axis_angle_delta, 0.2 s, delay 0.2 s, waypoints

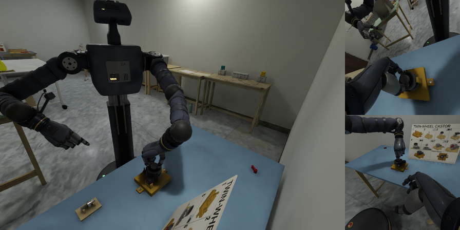R 395 -213 146, -31 53 -79, 87 50 0, 45, tips 15 5 124, 15 88 125, 6 43 74, -10 40 66, -21 39 59. L 589 46 86, 0 0 -100, 68 74 0, 11, tips 16 -28 124, 15 -64 125, 7 -45 62, -10 -43 56, -22 -41 51. Base. Camera 1045 -106 549, -81 40 -44, 42 91 5

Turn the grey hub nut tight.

right position: 0.0 0.0 0.0; rotation: 0.10 -0.51 -0.86 0.4; gripper: 4.6; thumb: 0.0 -0.1 0.0; index: 0.0 0.0 0.0; middle: 0.0 0.1 -0.1; ring: 0.0 0.0 0.0; little: 0.1 0.0 0.0
left position: -0.1 0.0 0.0; rotation: 0.00 0.00 1.00 9.8; gripper: 1.2; thumb: 0.0 0.2 0.0; index: 0.0 -0.2 0.0; middle: 0.0 0.0 0.0; ring: 0.0 0.1 0.1; little: 0.1 0.1 0.1
base: 0.0 0.0 0.0
